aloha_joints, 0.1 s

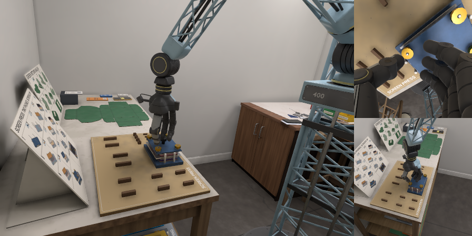R joints 21 52 -21 101 31 33 82, 598 -406 125, 0 0 -100, -81 -59 0, 30, tips 0 -27 175, 30 25 178, 0 26 178, -30 25 178. Torso joints 716. Camera 1022 240 472, -58 -75 -32, -81 58 9
[0.374, 0.914, -0.368, 1.758, 0.550, 0.572, 1.431, 0.20, 0.000, -0.027, 0.175, 0.030, 0.025, 0.178, 0.000, 0.026, 0.178, -0.030, 0.025, 0.178, 0.716]

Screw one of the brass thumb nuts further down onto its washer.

[0.470, 0.889, -0.265, 1.770, 0.410, 0.534, 1.072, 0.20, 0.000, -0.027, 0.175, 0.030, 0.025, 0.178, 0.000, 0.026, 0.178, -0.030, 0.025, 0.178, 0.716]
